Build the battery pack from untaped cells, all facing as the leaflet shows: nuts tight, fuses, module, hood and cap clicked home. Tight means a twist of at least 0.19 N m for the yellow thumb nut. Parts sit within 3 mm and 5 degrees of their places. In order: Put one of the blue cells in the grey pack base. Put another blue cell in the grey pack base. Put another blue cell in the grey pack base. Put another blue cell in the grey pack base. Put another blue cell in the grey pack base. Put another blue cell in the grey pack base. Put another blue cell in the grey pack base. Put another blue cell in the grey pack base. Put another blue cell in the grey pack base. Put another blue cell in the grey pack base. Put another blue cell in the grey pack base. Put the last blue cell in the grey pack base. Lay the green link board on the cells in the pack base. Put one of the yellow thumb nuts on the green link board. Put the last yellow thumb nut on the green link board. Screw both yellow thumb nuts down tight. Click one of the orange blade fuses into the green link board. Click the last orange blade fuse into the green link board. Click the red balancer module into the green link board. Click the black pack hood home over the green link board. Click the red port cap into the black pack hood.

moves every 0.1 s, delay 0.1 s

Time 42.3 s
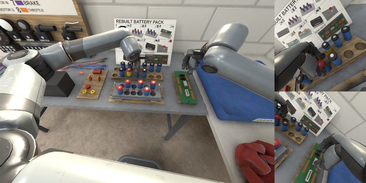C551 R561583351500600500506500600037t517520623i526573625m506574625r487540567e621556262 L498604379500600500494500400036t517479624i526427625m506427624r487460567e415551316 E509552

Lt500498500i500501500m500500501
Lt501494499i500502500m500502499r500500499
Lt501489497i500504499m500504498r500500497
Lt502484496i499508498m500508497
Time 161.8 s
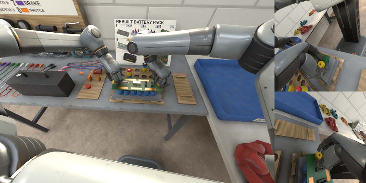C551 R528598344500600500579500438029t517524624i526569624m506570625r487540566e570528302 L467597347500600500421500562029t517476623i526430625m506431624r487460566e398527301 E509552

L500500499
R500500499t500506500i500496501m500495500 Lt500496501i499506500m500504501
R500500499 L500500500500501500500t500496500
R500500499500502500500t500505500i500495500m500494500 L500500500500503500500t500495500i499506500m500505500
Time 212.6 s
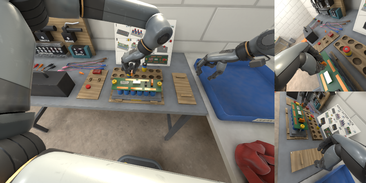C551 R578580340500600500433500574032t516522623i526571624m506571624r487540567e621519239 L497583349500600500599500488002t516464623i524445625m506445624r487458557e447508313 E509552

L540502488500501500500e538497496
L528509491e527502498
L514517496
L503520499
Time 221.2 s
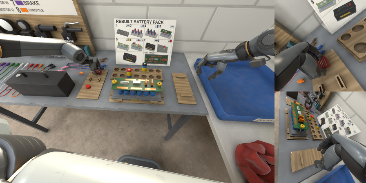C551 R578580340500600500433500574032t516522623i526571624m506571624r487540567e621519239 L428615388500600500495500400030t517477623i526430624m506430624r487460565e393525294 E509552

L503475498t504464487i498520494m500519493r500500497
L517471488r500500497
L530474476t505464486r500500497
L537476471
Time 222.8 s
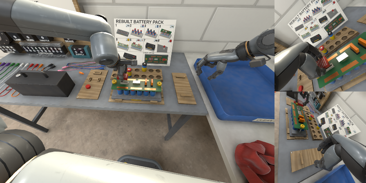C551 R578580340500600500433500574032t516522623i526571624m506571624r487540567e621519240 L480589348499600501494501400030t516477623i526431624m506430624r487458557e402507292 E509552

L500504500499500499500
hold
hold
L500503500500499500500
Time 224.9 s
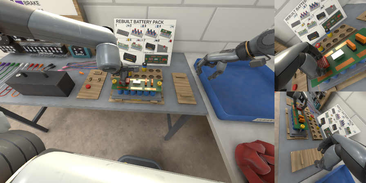C551 R578580340500600500433500574032t516522623i526571624m506571624r487541567e621519240 L481596347501600499495499400029t517477623i526431624m506431624r486457556e404508296 E509552

L500496499
hold
hold
L500498500t503472491i499515496m500514495
L500500500t501490498i500505499m500505499
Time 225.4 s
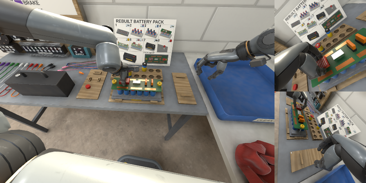C551 R578580340500600500433500574032t516522623i526571624m506571624r487541567e621519239 L481595347501600499495499400030t517477623i526431625m506430624r486457556e404508295 E509552

Lt500501500i500499500m500499500
L499497499t500501500i500499500m500499500
L498485500t500501500i500498500m500498500
L494474500500497500500t500501500i500498500m500498500
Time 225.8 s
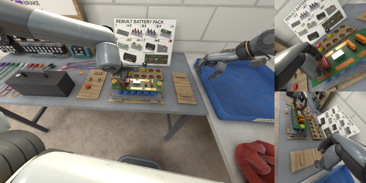C551 R578580340500600500433500574032t516522623i526571624m506571624r487541567e621519239 L481595347501600499495499400034t517479623i526429625m506429625r486457556e404508295 E509552

L485478501500486500500t500506500i500495500m500495500r500501502e495493489
L476487503500475501500r500501505e500492494
L471493505500469501500t500504500r500501505e502495498
L468496505499468501500t500501500r500501505e501497499
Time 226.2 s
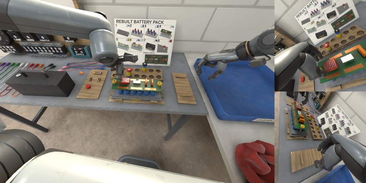C551 R578580340500600500433500574032t516522623i526571624m506571624r487541567e621519240 L474586348501600500521499402044t516484623i526424625m506424625r487458559e401506291 E509552

L467496505499468501500t500499500r500501505
L467495505500469501500r500501504
L467496505500468502500r500501503
L468496505499468501500
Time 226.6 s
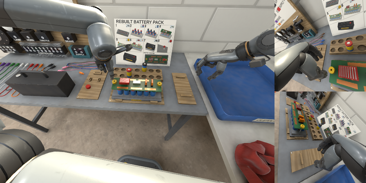C551 R578581340500600500433500574032t516522623i526571624m506571624r487541567e621519240 L461584350502600500559499419044t517484623i526423625m506423625r487459565e401506290 E509552

L468496505499468501500
L467496505500468502500e503499502
L466496505500469502500e503499502
L467495505500469501500
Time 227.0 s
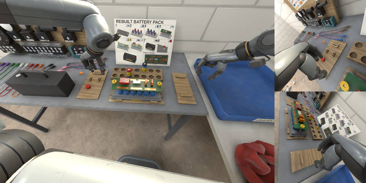C551 R578581340500600500433500574032t516522623i526571624m506571624r487541567e621519239 L447582352501600500590499457044t517484623i526423625m506423625r487460566e401506291 E509552

L468495505500468501500
L468496505499469501500
L467496505499469501500
L468495505500469501500
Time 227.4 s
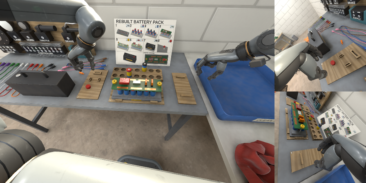C551 R578580340500600500433500574032t516522623i526571624m506571624r487541567e621519239 L432580354501600500600499504044t517484623i526423625m506423625r487460566e401507292 E509552

L468495505500469501500
L468495505500470501500e501504504
L467496505500469501500e501504504
L468496505500469500500e500506505
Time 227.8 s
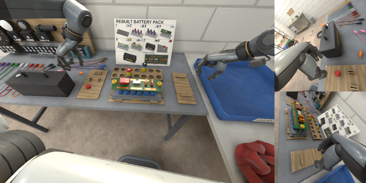C551 R578580340500600500433500574032t516522623i526571624m506571624r487540567e621519239 L418578356500600500587500550044t517484623i526423625m506423625r487460566e401510293 E509552

L468496505500469500500
L469495505500470501500
L470496504500472501500
L474497503500476500500e505503507
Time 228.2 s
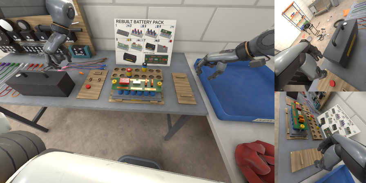C551 R578581340500600500433500574032t516522623i526571624m506571624r487541567e621519239 L404576358500600500554500584044t517484623i526423625m506423625r487460566e401513296 E509552

L485498502500486500500
hold
hold
hold
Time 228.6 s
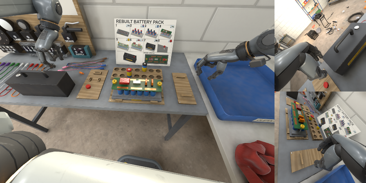C551 R578580340500600500433500574032t516522623i526571624m506571624r487540567e621519239 L396575359500600500533500594044t517484623i526423625m506423625r487460566e402514298 E509552

hold
R499496500e499494500 L500496500e501495500
R500489500e499487500 L500489500e501489500
R500482500e500483500 L500482500e500483500
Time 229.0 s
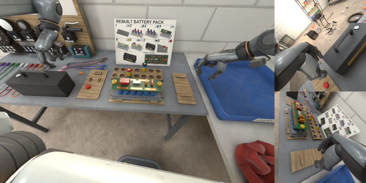C551 R578580340500600500433500574032t516522623i526571624m506571624r487540567e621519239 L396574359500600500533500594044t517484623i526423625m506423625r487460566e402514298 E509552

R500478499e500480500 L500477499e500480500
R500476499e500480499 L500476499e500479500
R500478500e500480499 L500478500e500480500
R501481500e500480500 L500480500e500480500
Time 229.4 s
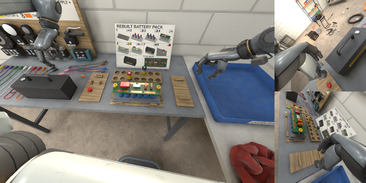C551 R578579340500600500433500574032t516522623i526571624m506571624r487540567e621517239 L396573359500600500533500594044t517484623i526423625m506423625r487460566e402512298 E509552

R500481500e500480500 L500481500e500480500
R500480500e500480500 L500480500e500480500
R500480500e500480500 L500480500e500481501
R500480500e500481500 L500481500e500481501
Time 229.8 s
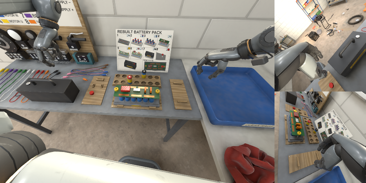C551 R578579340500600500433500574032t516522623i526571624m506571624r487540567e621518239 L396573359500600500534500594044t517484623i526423625m506423625r487460566e402513298 E509552

R500481499e500481500 L500481500e500481500
R500481500e500481500 L500481500e500480500
R500484500e500480501 L500484500e500481501
R500491500e500485501 L500491500e500486501
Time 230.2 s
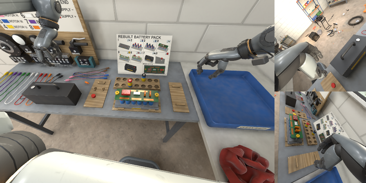C551 R578579340500600500433500574032t516522623i526571624m506571624r487540567e621517239 L396573359500600500534500594044t517484623i526423625m506423625r487460566e402513298 E509552

hold
hold
hold
hold
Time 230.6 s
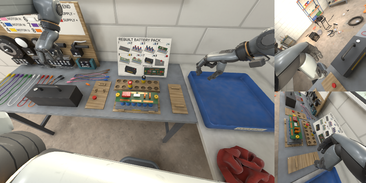C551 R578581340500600500433500574032t516522623i526571624m506571624r487540567e621519240 L396575359500600500534500594044t517484623i526423625m506423625r487460566e402514298 E509552

R500499499
L500499499 B502500503
B510500515
B522501533
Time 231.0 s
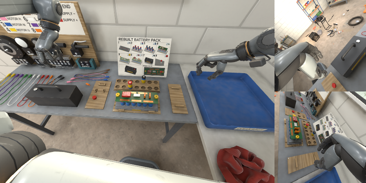C551 R578580340500600500433500574032t516522623i526571624m506571624r487540567e621519242 L396574359500600500534500594044t517484623i526423625m506423625r487460566e402514299 E509552

R498501505 L498502503 B533502550
L497504505499499500500 B539502559
L497503504 B541502561
B540502559
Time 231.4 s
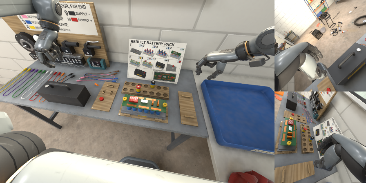C551 R577580340499600500433500574032t516522623i526571624m506571624r487540567e620518240 L396574359500600500533500594044t517484623i526423625m506423625r487460566e402514298 E509552

B535502552
B526501537
L501499498 B514500519
R502499497
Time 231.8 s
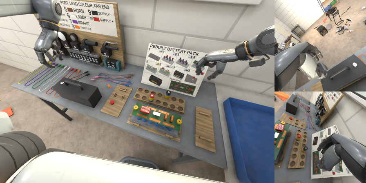C552 R577580340500600500433500574032t516522623i526571624m506571624r487541567e621518239 L396575359500600500533500595044t517484623i526423625m506423625r487460566e402514297 E509552

L503496496
R502498495
hold
hold
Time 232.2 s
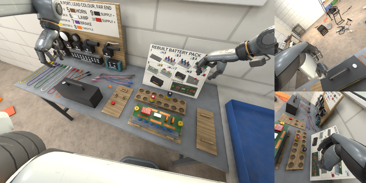C551 R578580340499600500433499574032t516522623i526571624m506571624r487541567e620519240 L396574359500600500533500594044t517484623i526423625m506423625r487460566e402514299 E509552

hold
hold
hold
hold
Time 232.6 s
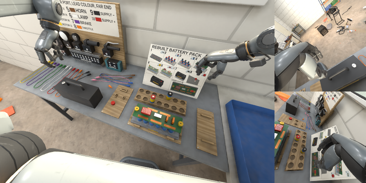C552 R578580340500600500433500574032t516522623i526571624m506571624r487541567e621519239 L396575359500600500533500594044t517484623i526423625m506423625r487460566e403514298 E509552

hold
L500514501t500499500i500501500m500501500
L501528501t501490499i500505500m500506499r500500499e496513504
L501538502t500498500i500502500m500503500r500500501e496517506
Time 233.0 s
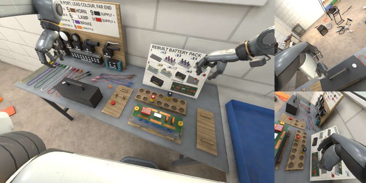C551 R578580340500600500433500574032t516522623i526571624m506571624r487541567e621519240 L396577359500600500533500594043t517483623i526424625m506423625r487460566e402515298 E509552

L501543502t500493499i500504499m500504499r500499500
L502544501t500501501i500501500m500499500r500500501
L502542501m500499500
L501535501i500499500m500499500
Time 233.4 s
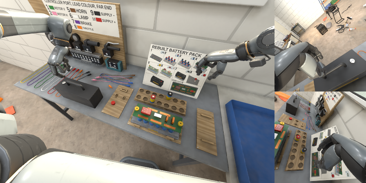C551 R578580340500600500433500574032t516522623i526571624m506571624r487541567e621519239 L397595360500600499533501594033t517477623i526428624m506428624r487459566e402522302 E509552

L500526500t500501500e498515504
L500522500
L499521500
L500520500
